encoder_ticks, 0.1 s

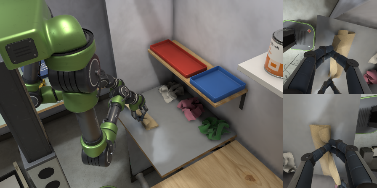R joints -49 -6 102 -38 -65 -124, 408 43 969, 14 0 -99, -99 0 -14, 0, tips 0 -5 145, 12 5 147, -12 5 147. L joints -8 -29 122 -13 -47 -162, 375 202 980, 13 0 -99, 99 9 13, 0, tips 0 4 145, 12 0 145, -12 -4 147. Torso joints 816. Base. Camera -50 -884 1997, 35 68 -64, 86 -50 -7
1487,1985,3205,1614,1303,635,0,0,-5,145,12,5,147,-12,5,147,1961,1720,3434,1903,1517,204,0,0,4,145,12,0,145,-12,-4,147,816,0,0,2048

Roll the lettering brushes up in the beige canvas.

1478,1978,3185,1602,1319,661,0,0,16,134,12,-13,138,-12,-12,138,1959,1708,3408,1893,1554,219,0,0,-17,132,12,14,137,-12,15,137,816,0,0,2048
